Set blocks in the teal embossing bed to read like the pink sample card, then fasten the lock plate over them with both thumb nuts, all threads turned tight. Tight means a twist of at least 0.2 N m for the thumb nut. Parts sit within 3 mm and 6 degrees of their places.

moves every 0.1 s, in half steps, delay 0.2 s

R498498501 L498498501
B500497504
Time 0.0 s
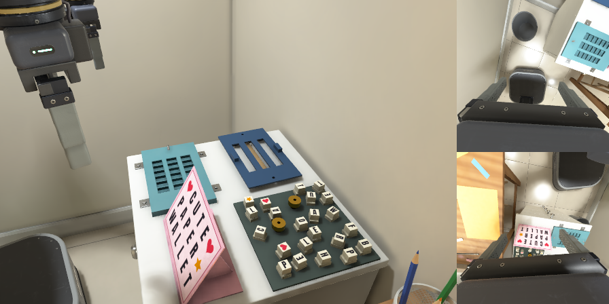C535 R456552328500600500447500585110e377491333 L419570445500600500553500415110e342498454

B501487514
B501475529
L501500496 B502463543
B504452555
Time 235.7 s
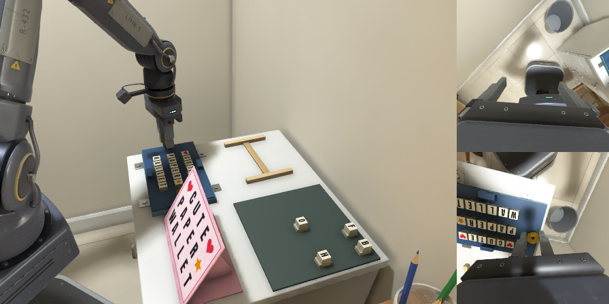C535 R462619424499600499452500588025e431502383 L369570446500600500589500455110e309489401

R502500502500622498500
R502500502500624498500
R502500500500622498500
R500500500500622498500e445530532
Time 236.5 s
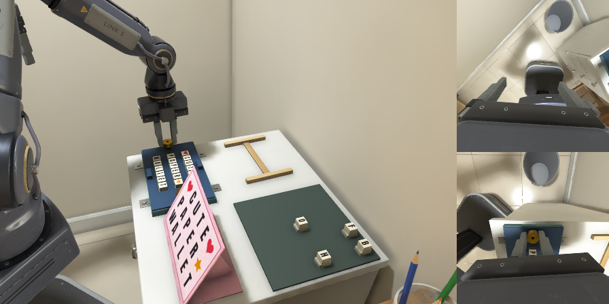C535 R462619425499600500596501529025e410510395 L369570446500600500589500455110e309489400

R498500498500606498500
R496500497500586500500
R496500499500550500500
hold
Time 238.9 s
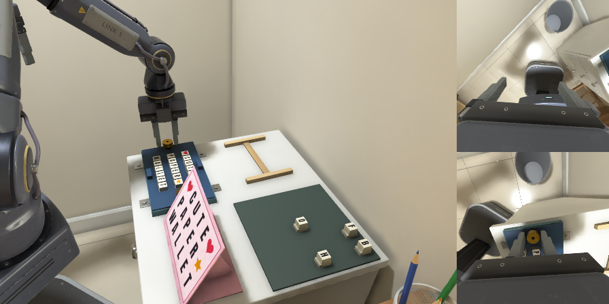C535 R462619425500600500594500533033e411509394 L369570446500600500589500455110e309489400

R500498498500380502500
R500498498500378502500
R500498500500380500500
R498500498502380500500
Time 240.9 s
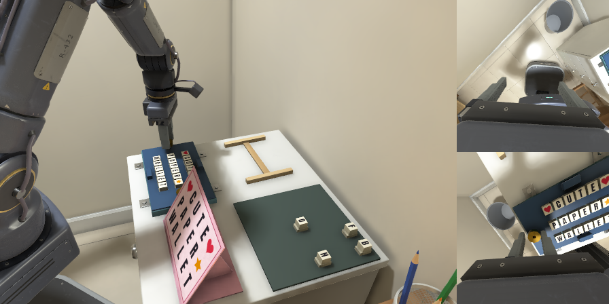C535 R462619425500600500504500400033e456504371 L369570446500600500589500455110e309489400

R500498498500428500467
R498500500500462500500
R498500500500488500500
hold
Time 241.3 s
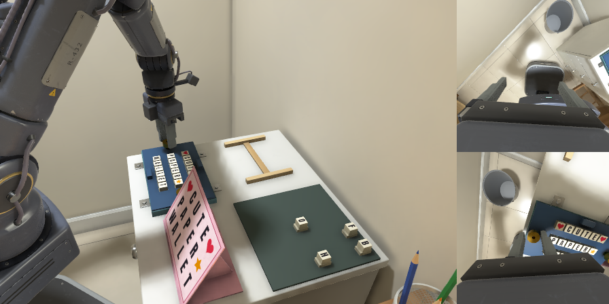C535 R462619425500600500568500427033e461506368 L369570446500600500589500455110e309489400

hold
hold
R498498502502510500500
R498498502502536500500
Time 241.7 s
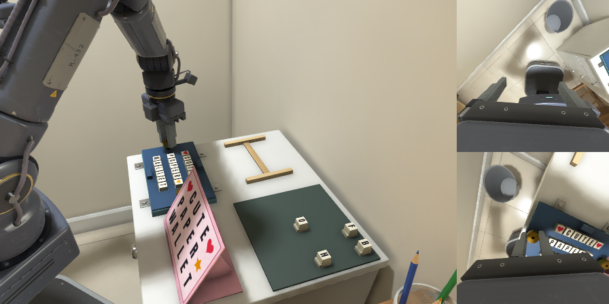C535 R462619425500600500572500431024e461506368 L369570446500600500589500455110e309489400

R496498501502568500500
R496498501502596500500
R496498501502616500500
R496498501500622500500
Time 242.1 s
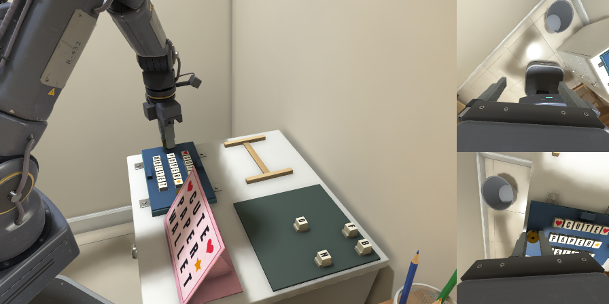C535 R462619425500600500546500411024e460505369 L369570446500600500589500455110e309489400

R495498503500622500500
R495500503500622498500e459490523
R495500503500624498500
R495500503500622500500
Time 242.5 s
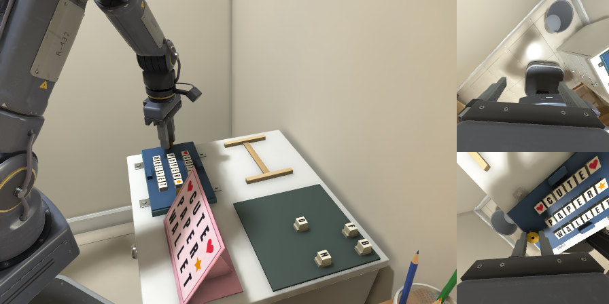C535 R462619424500600500462500408024e454503372 L369570446500600500589500455110e309489400

R497500504502624500500
R497500506502626498500
R497500506500624498500e454498526
R497500506502622498500
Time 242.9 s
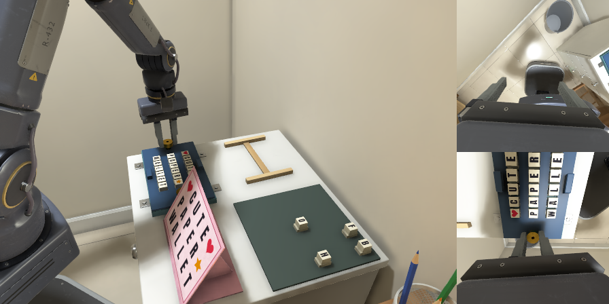C535 R462619424500600499404500472024e446501376 L369570446500600500589500455110e309489401

R499500506502624498500
R499500506502624498500
R499500504500624498500
R499500504500622498500e447508531
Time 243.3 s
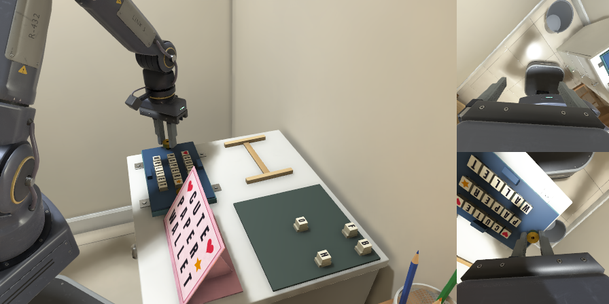C535 R462619424499600499417500556024e438501380 L369570446500600500589500455110e309489401

R499500504500626498500
R499500504501624496500
R500500502501614496500
R500500502500590498500
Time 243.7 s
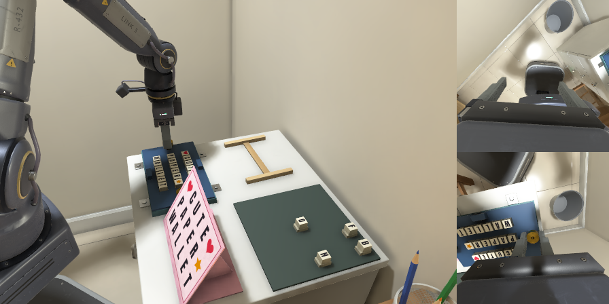C535 R462619425499600500491500600024e428502385 L369570446500600500589500455110e309489401

R500500502500570498500
R500500502500558498500
R500500502500558500500
R500500502500556500500
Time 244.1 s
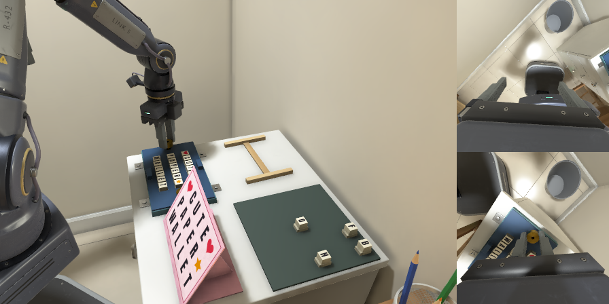C535 R462619425500600500549500587024e420505389 L369570446500600500589500455110e309489401

R500500500500556498500
R500500500500556498500
R500500500500558500500
R500500500500558500500
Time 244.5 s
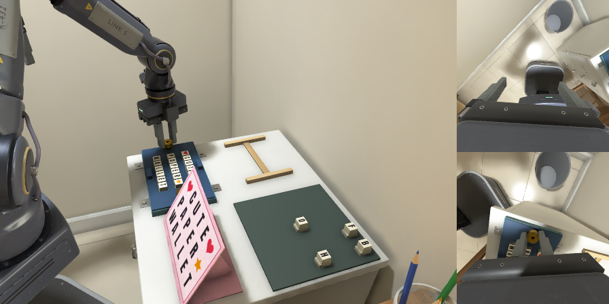C535 R462619425500600500579500562024e416507392 L369570446500600500589500455110e309489400

R500500500500554498500e472518517
R500498498500492500500
hold
hold
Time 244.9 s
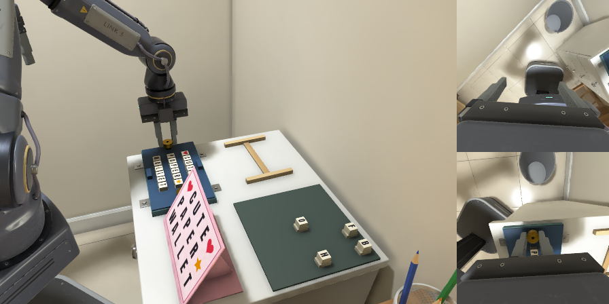C535 R462619425500600500595500531024e411509395 L369570446500600500589500455110e309489400

hold
hold
R500498498500510500500
R500498498500520500500
R500498498500526500500
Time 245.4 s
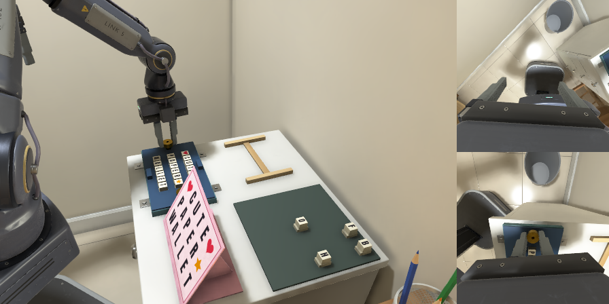C535 R462619425500600500590500543024e412508394 L369570446500600500589500455110e309489400

R500498498500526500500
R500498498500518500500
hold
hold
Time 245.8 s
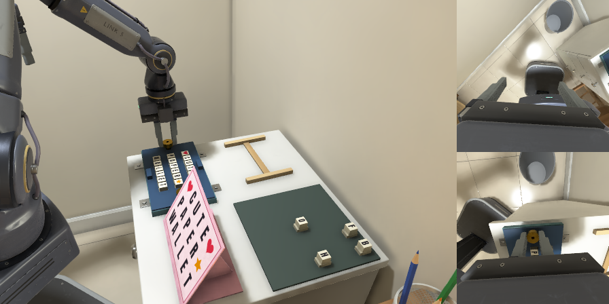C535 R462619425500600500596501529024e411509395 L369570446500600500589500455110e309489400

hold
hold
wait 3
R500498498500508500500
R500498498500516500500
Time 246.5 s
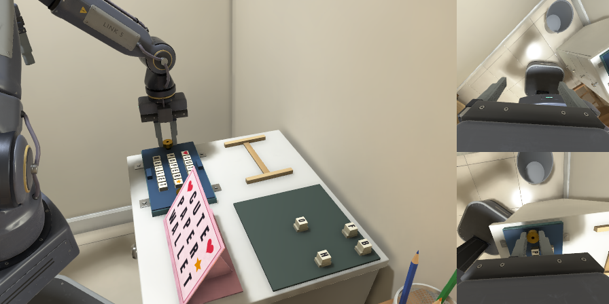C535 R462619425500600500596501527024e411510395 L369570446500600500589500455110e309489400

R500498498500518500500
R500498498500518500500
hold
hold
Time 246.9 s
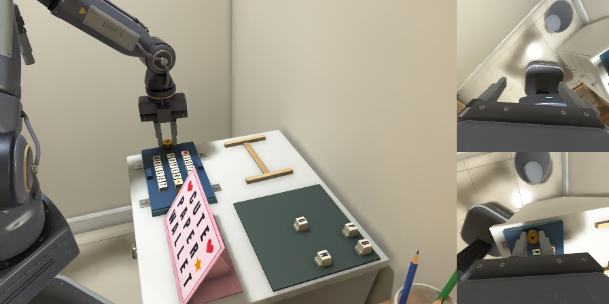C535 R462619425499600500598501520024e410510395 L369570446500600500589500455110e309489400

R500498498500504500510
R500498498500504500509
hold
hold
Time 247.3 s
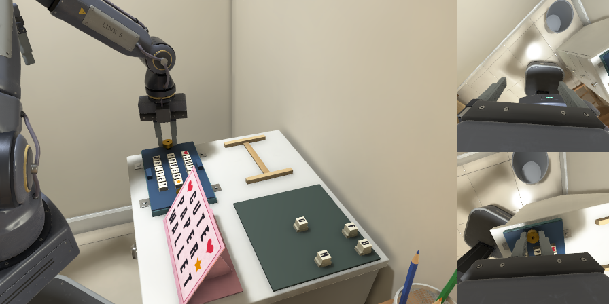C535 R462619425499600500599501516024e410510396 L369570446500600500589500455110e309489400

R500496498
R500484498500498500500
R500464498500496498500
R500430498
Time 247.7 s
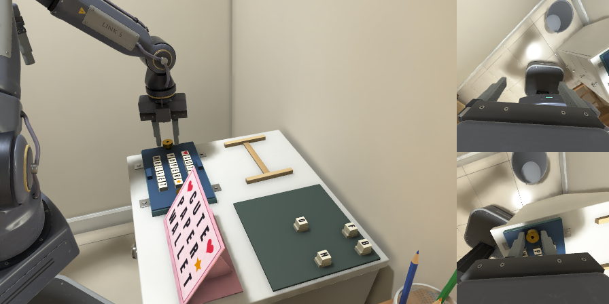C535 R462618425499600500599501514033e410510396 L369570446500600500589500455110e309489400

R498402498
R498386498
R500384500
R500406498
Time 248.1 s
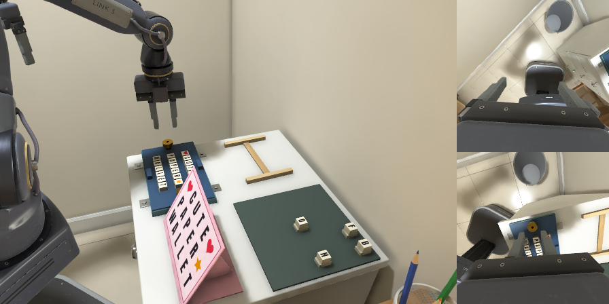C535 R462602425500600500599500516033e406505389 L369570446500600500589500455110e309489400

R500432498
R500460498
R500480500
hold
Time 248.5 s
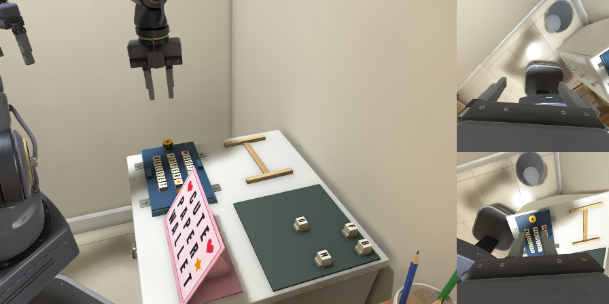C535 R462584425500600500599500516033e404499380 L369570446500600500589500455110e309489401

hold
hold
hold
hold
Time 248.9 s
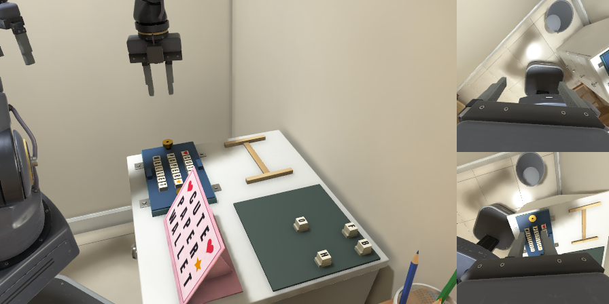C535 R462583425500600500599500516033e404498379 L369570446500600500589500455110e309489401

hold
hold
hold
hold
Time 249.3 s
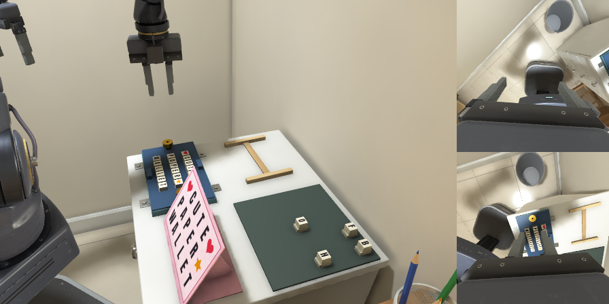C535 R462583425500600500599500516033e404498380 L369570446500600500589500455110e309489400

hold
hold
hold
hold
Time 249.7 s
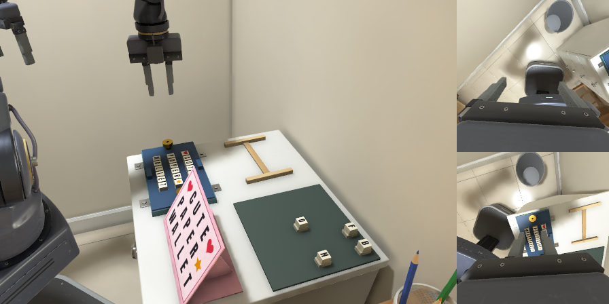C535 R462583425500600500599500516033e404498380 L369570446500600500589500455110e309489400

done
